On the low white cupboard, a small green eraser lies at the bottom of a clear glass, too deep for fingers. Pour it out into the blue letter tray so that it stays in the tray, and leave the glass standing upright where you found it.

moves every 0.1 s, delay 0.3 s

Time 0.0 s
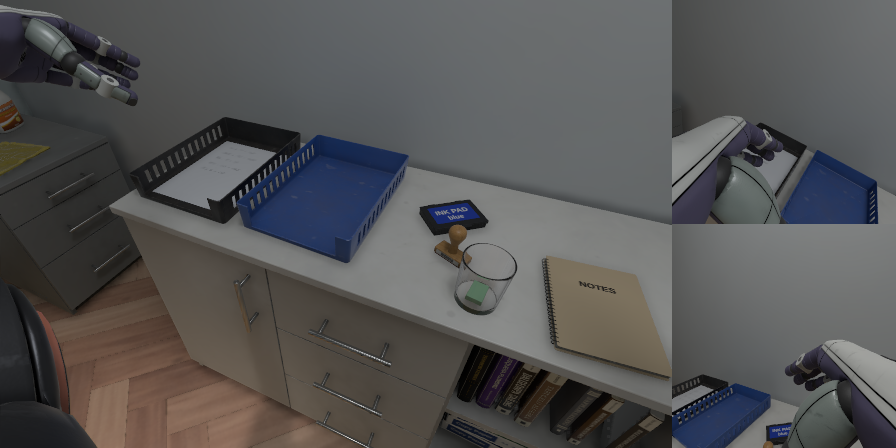C540 R577534309435564540523466591093t515490622i521603619m504605623r487605619l472601598e611571210 L438540361574562528535500406093t515510622i521397619m504395623r487394619l472399598e395582285

hold
Le503502503
Le508506508
Le511508512
Le511508512
L503500499500501500500
L508501499500503500500
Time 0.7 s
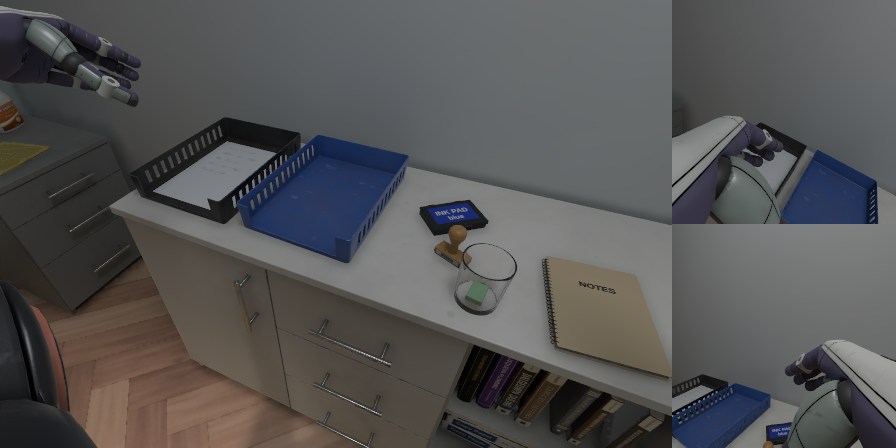C540 R577534309435564540523466591093t515490622i521603619m504605623r487605619l472601598e611571210 L438541361574562527535500406093t515510622i521397619m504395623r487394619l472399598e397584287

L516503500501506500500
L525505501501509501500
L534507501501512501500
R500499499 L541508501502514501500
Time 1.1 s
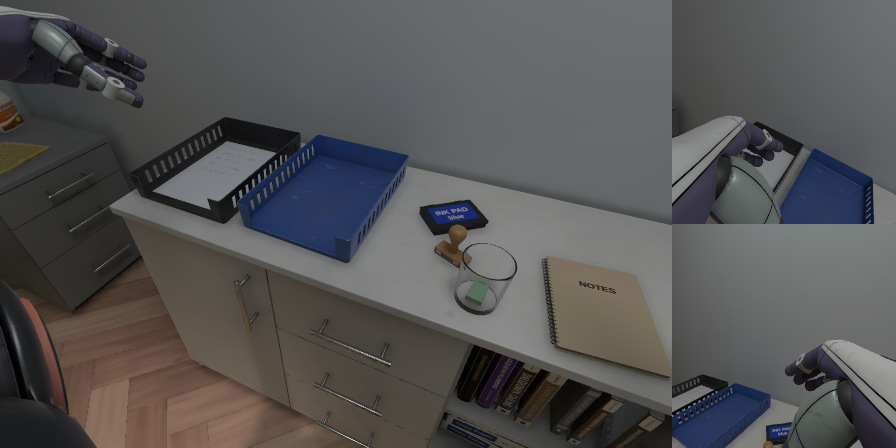C540 R577534309435564540523466591093t515490622i521603619m504605623r487605619l472601598e611571210 L441541361575562525532500405093t515510622i521397619m504395623r487394619l472399598e400586290

L544510502502515501500e509503512
L545510502501515500500e511503515
L546510502501515500500
L545511502501515501500
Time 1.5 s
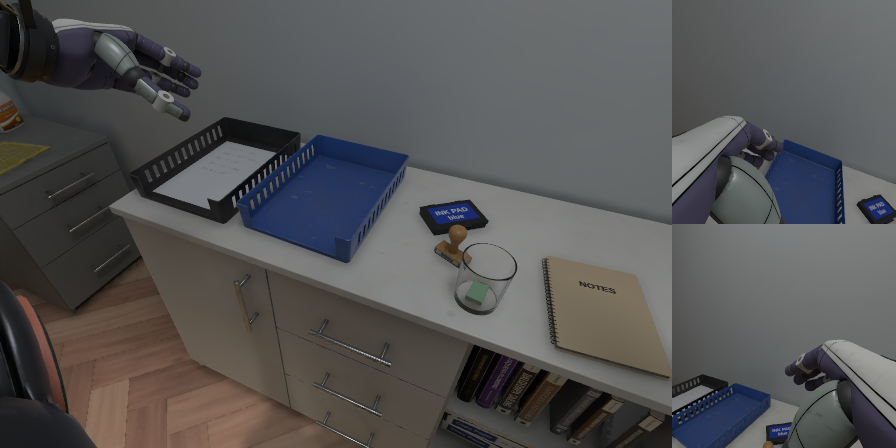C540 R577534309435564540523466591093t515490622i521603619m504605623r487605619l472601598e611571210 L457545361577563512513502401093t515510622i521397619m504395623r487394619l472398598e401586292

L545512503502515501500
L546512503502515500500
L546512503501515500500
L545513503501514501500
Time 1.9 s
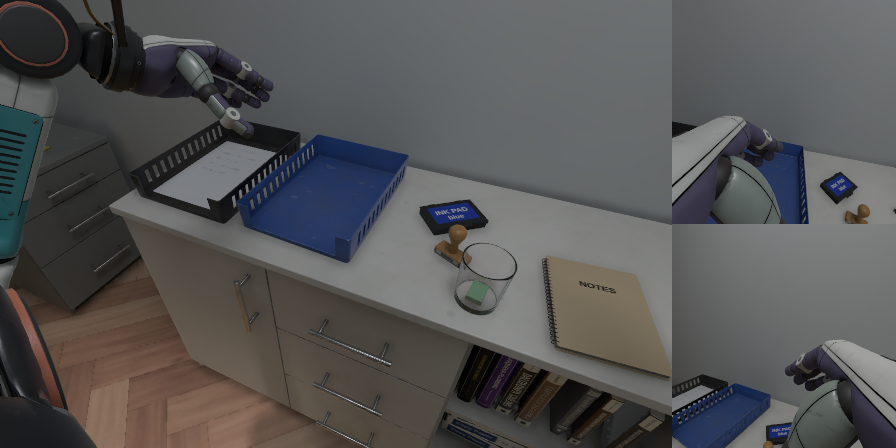C540 R577534309435564540523466591093t515490622i521603619m504605623r487605619l472601598e611571210 L478550362577564495490504401093t515510622i521397619m504395623r487394619l472398598e405585299

L545513503502514501500
L545513503502515500500
L545514503502515500500
L544514504502515501500
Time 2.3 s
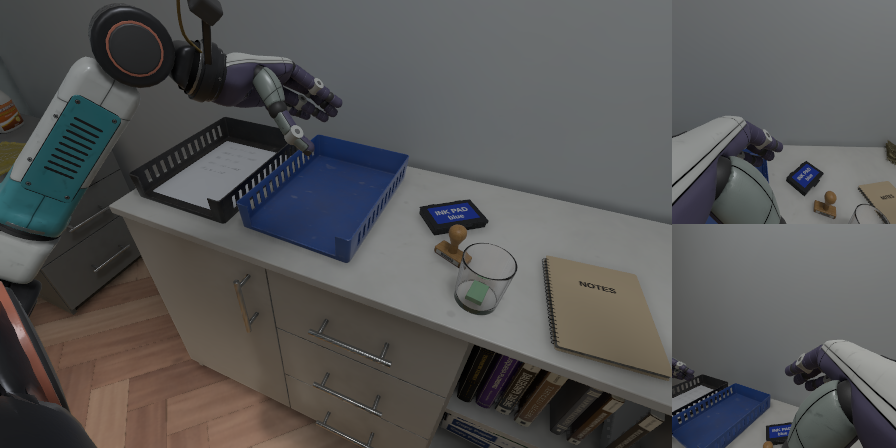C540 R577534309435564540523466591093t515490622i521603619m504605623r487605619l472601598e611571210 L496555362574565480470505405093t515510622i521397619m504395623r487394619l472398598e407581307

L543514503501515501500e523488527
L542515503501515500500e532500524
L542516503502516500500e540508522
L541516502502516500500e546512519
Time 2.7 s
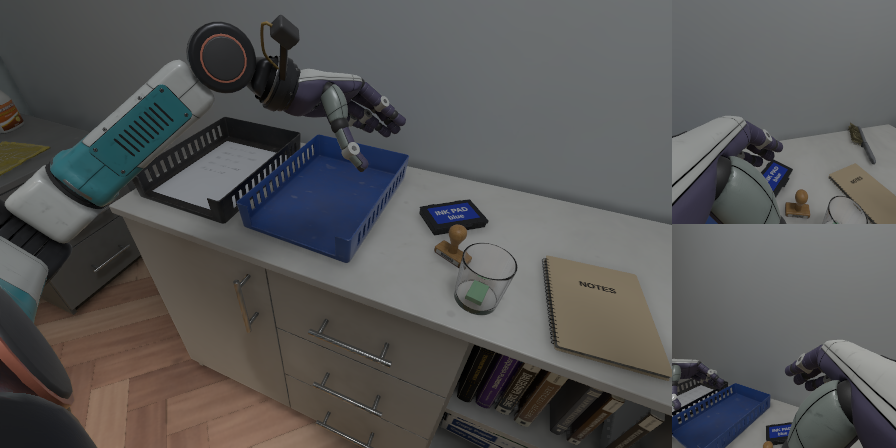C540 R577534309435564540523466591093t515490622i521603619m504605623r487605619l472601598e611571210 L518562363565567463445507416093t515510622i521397619m504395623r487394619l472398598e412573318

L540516501502516500500
L538517500502516501500
L535517499502517501500
L533517498502517501500
